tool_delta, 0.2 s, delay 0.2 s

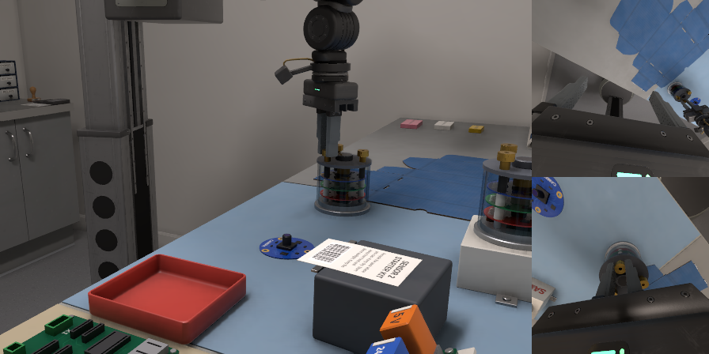R 113 194 921, 1 100 0, -42 0 91, 17. L 354 -119 1330, 0 100 0, -18 0 -98, 110. Base. Camera 1130, 0 26 97, 100 -1 0

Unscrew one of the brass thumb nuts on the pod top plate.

R500500503499500387491 L501501501500500500500 B500500500
